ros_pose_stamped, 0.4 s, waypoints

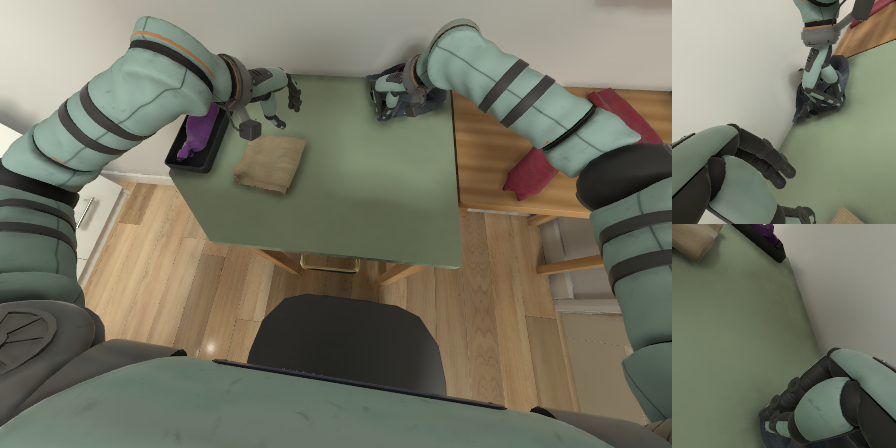R 645 -27 779, 2 3 -100, 59 80 3, 0, tips 11 34 105, 19 37 104, 3 41 106. L 529 155 875, 15 -8 -99, -88 44 -17, 28, tips 13 -19 104, 17 -60 105, 3 -60 105. Base. Camera 210 10 1201, 32 8 -94, 13 -99 -4
right_pose: {position: {x: 0.6448, y: -0.0274, z: 0.7786}, orientation: {x: 0.313, y: 0.949, z: 0.016, w: 0.006}}
right_gripper: {position: 0.0000}
right_thumb: {thumb_x: 0.0114, thumb_y: 0.0344, thumb_z: 0.1048}
right_index: {index_x: 0.0187, index_y: 0.0374, index_z: 0.1039}
right_middle: {middle_x: 0.0033, middle_y: 0.0413, middle_z: 0.1059}
left_pose: {position: {x: 0.5287, y: 0.1551, z: 0.8749}, orientation: {x: -0.524, y: 0.847, z: -0.073, w: 0.046}}
left_gripper: {position: 0.0285}
left_thumb: {thumb_x: 0.0128, thumb_y: -0.0187, thumb_z: 0.1045}
left_index: {index_x: 0.0174, index_y: -0.0598, index_z: 0.1052}
left_middle: {middle_x: 0.0032, middle_y: -0.0598, middle_z: 0.1052}
base: {forward: 0.0000, left: 0.0000, turn_left: 0.000}

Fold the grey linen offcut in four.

right_pose: {position: {x: 0.6288, y: -0.0252, z: 0.7897}, orientation: {x: 0.314, y: 0.949, z: 0.016, w: 0.006}}
right_thumb: {thumb_x: 0.0139, thumb_y: 0.0478, thumb_z: 0.0999}
right_index: {index_x: 0.0167, index_y: 0.0311, index_z: 0.1010}
right_middle: {middle_x: 0.0038, middle_y: 0.0363, middle_z: 0.1035}
left_pose: {position: {x: 0.5281, y: 0.1551, z: 0.8751}, orientation: {x: -0.524, y: 0.847, z: -0.073, w: 0.046}}
left_gripper: {position: 0.0291}
left_thumb: {thumb_x: 0.0128, thumb_y: -0.0193, thumb_z: 0.1048}
left_index: {index_x: 0.0172, index_y: -0.0604, index_z: 0.1057}
left_middle: {middle_x: 0.0033, middle_y: -0.0602, middle_z: 0.1051}
base: {forward: -0.0001, left: 0.0001, turn_left: 0.000}
